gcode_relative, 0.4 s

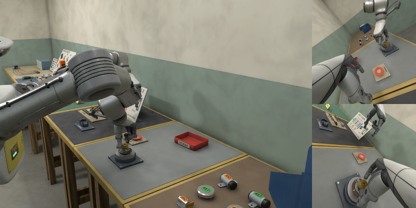R 518 43 67, 0 0 -100, 59 81 0, 19, tips 16 26 122, 18 76 124, 7 47 80, -11 43 71. L 585 323 159, 1 -2 -100, -50 87 -2, 44, tips 12 -9 134, 16 -93 135, 7 -47 80, -10 -43 71. Base. Camera 420 -1002 556, 20 93 -29, 98 -22 -1

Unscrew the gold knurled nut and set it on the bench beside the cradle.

T1 G91 G1 X-1.3 Y-1.3 Z-3.4 A-0.4 B0.1 C-28.5 S17.6
T1 M100 (thumb) -0.2 1.1 0.0
T1 M100 (index) 0.0 -2.7 0.3
T2 G91 G1 X-0.3 Y0.0 Z0.2 A0.0 B0.0 C0.0 S44.4
